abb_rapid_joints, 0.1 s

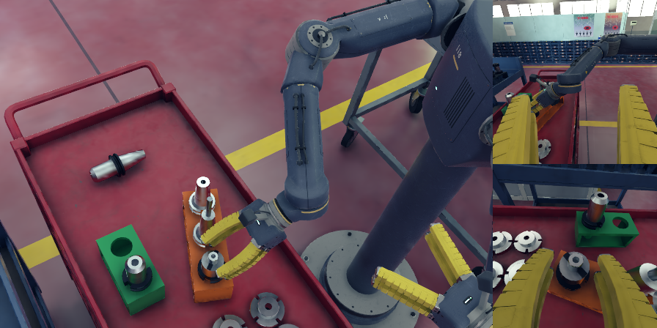R joints 92 -19 -108 72 -161 73 71, 661 339 1044, 75 31 -58, 38 -93 0, 61. L joints 2 42 58 126 -89 104 -50, 347 428 1255, 56 -83 -7, -82 -56 8, 110. Camera 718 805 2022, -11 -58 -80, -99 5 10
T_ROB_R: MoveAbsJ [91.8,-19.2,-107.6,71.9,-161.2,73.4,70.8], vmax, fine, tool0;
T_ROB_R: g_MoveTo 61.1;
T_ROB_L: MoveAbsJ [2.2,42.3,58.1,126.5,-88.7,104.0,-50.5], vmax, fine, tool0;
T_ROB_L: g_MoveTo 110.1;

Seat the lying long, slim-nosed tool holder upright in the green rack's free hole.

T_ROB_R: MoveAbsJ [96.9,-17.1,-107.0,79.9,-159.3,77.7,72.5], vmax, fine, tool0;
T_ROB_R: g_MoveTo 60.5;
